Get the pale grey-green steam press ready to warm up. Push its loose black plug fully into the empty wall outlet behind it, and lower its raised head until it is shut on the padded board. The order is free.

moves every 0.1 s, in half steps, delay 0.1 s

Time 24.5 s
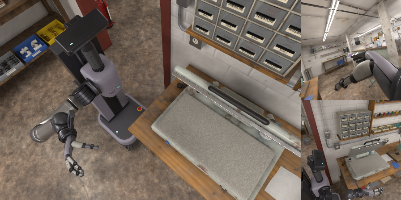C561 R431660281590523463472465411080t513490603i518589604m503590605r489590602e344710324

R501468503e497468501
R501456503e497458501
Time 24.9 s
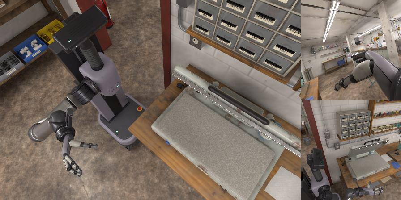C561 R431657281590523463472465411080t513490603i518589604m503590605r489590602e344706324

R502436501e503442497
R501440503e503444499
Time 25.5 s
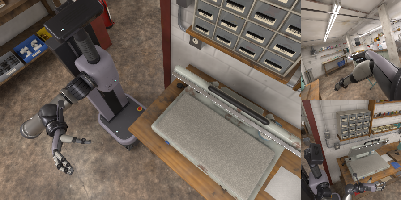C561 R431640281590523463472465411080t513490603i518589604m503590605r489590602e344691323

R502446501e500448500
R501448503e499450502
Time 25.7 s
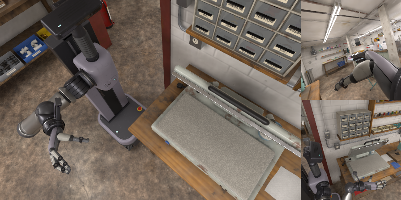C561 R431636281590523463472465411080t513490603i518589604m503590605r489590602e344687323

R501448503e499450502
R503446503e500448500
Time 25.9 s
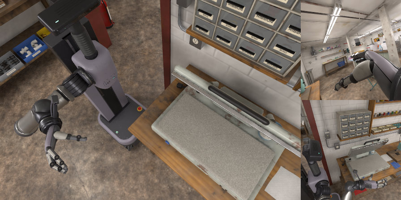C561 R431631281590523463472465411080t513490603i518589604m503590605r489590602e344682323

R502448501e499448502
R502446501e499448502
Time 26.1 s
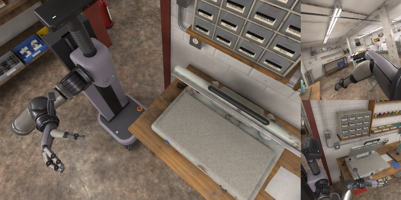C561 R431627281590523463472465411080t513490603i518589604m503590605r489590602e344678323

R502446501e499448502
R501444503e500448500
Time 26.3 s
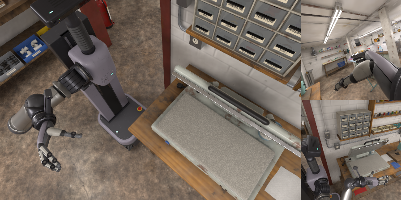C561 R431623281590523463472465411080t513490603i518589604m503590605r489590602e344673323

R503448503e499450502
R503448503e500450500
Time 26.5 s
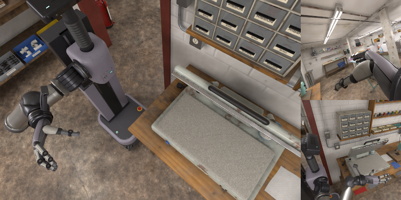C561 R431619281590523463472465411080t513490603i518589604m503590605r489590602e344669323

R504450502e499450502
R502448501e497450501
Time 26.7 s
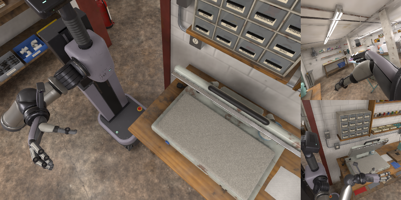C561 R431614281590523463472465411080t513490603i518589604m503590605r489590602e344665323

R502448501e497448501
R501446503e499448502
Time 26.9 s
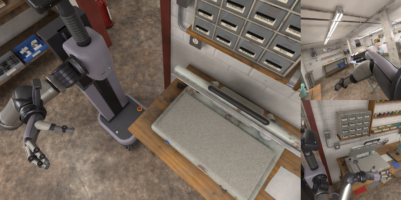C561 R431609281590523463472465411080t513490603i518589604m503590605r489590602e344660323

R501448503e499448502
R501454503e497452503
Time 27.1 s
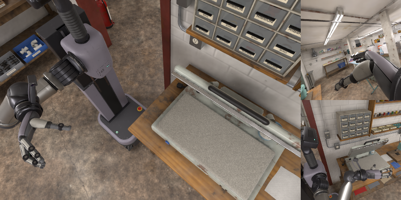C561 R431605281590523463472465411080t513490603i518589604m503590605r489590602e344656323

R502464501e494460504
R502476501e497472503
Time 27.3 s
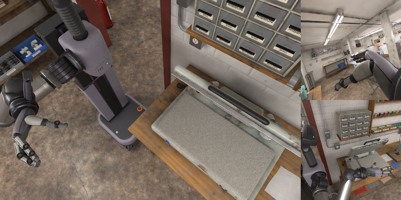C561 R431601281590523463472465411080t513490603i518589604m503590605r489590602e344651323

hold
hold
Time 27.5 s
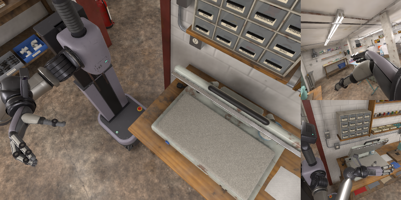C561 R431599281590523463472465411080t513490603i518589604m503590605r489590602e343648324

hold
R520502509502500501500
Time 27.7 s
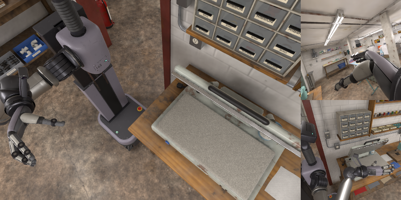C561 R431598281590523463472465411080t513490603i518589604m503590605r489590602e343648324

R540508518505500504500r500498500
R570518530508498506500t500506502i500497501m500498500
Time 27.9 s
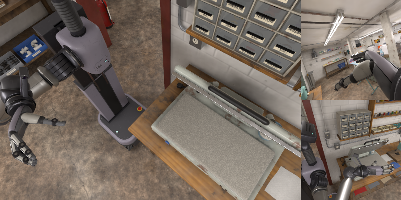C561 R432598282590524463472465410080t513490603i518589604m503590605r489590602e344648323

R594526541512498508500t500503501m500497500r500497500
R611532546516498509500t500510503i500494502m500497501
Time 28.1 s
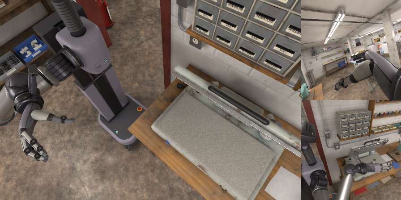C561 R438600284590526464473467409080t513492604i518588605m503589605r490588602e346645322

R620534551517498512500t500501500i500498500m500497500r500498500
R622534551517498512500t500505501i500498501m500499500
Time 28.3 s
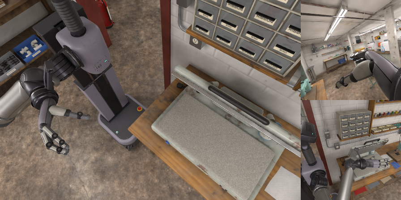C561 R448603288589530466474471408077t513496605i518585606m503587606r490587602e351641319

R623536554517496512500t500498499m500498499r500498500
R623536554517498512500t500504501m500499500r500498500
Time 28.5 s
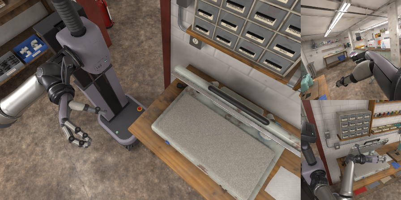C561 R458606292588535468476474406075t513497605i518583606m503586605r490586602e359636316

R623536554517498510500t500513501i500495501m500496500r500497500e611452483
R623536554517498510500t500501500i500499500m500499500e617458490
